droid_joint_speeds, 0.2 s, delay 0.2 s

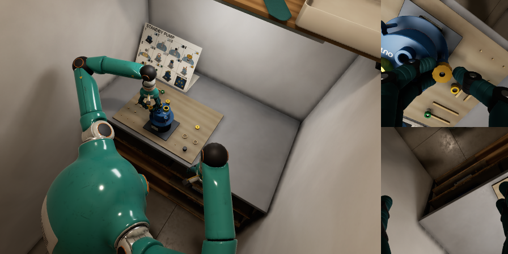R joints -6 140 76 104 -39 104 154, 325 -180 358, 0 0 -100, 0 100 0, 126, tips 0 -75 146, 12 74 147, -12 74 147. L joints 77 111 -33 125 -65 95 -167, 363 355 183, 0 0 -100, -87 50 0, 19, tips 0 19 145, 12 -18 146, -12 -17 147. Torso joints 401. Base. Camera 72 -377 1145, 36 45 -82, 87 -49 11

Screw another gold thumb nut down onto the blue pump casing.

[0.00, 0.00, 0.00, 0.00, 0.00, 0.00, 0.00, 0.00, 0.000, 0.000, 0.000, 0.000, 0.000, 0.000, 0.000, 0.000, 0.000, 0.00, 0.01, 0.00, 0.00, 0.00, -0.01, 0.06, 0.79, 0.000, 0.000, 0.000, 0.000, 0.000, 0.000, 0.000, -0.008, 0.003, 0.000, 0.000, 0.000, 0.00]
